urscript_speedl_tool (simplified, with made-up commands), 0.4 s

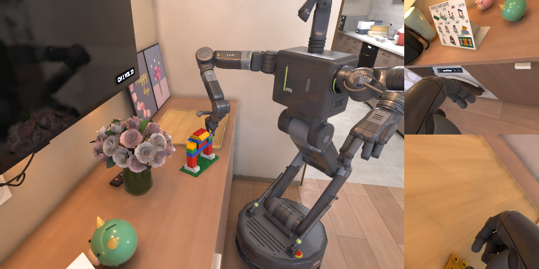R 39 643 1205, 0 100 0, -31 0 95, 10, tips 17 29 106, 17 65 108, 6 43 74, -10 40 66, -22 39 60. L 392 365 546, 0 100 0, 84 0 54, 77, tips 15 0 124, 24 -93 126, 6 -93 125, -10 -40 66, -21 -39 60. Base. Camera 692, 0 47 88, 100 0 0

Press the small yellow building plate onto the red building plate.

right: speedl(in_tool([-0.008, 0.002, 0.069, 0.00, 0.00, 0.00]), a=5)
right: rq_move(227)
right: set_thumb([0.000, 0.000, 0.000])
right: set_index([0.000, 0.000, 0.000])
right: set_middle([0.000, 0.000, 0.000])
right: set_ring([0.000, 0.000, 0.000])
right: set_little([0.000, 0.000, 0.000])
left: speedl(in_tool([0.000, 0.000, 0.000, 0.00, 0.00, 0.00]), a=5)
left: rq_move(50)
left: set_thumb([0.000, 0.000, 0.000])
left: set_index([0.000, 0.000, 0.000])
left: set_middle([0.000, 0.000, 0.000])
left: set_ring([0.000, 0.000, 0.000])
left: set_little([0.000, 0.000, 0.000])
set_base([0.000, 0.000, 0.000])
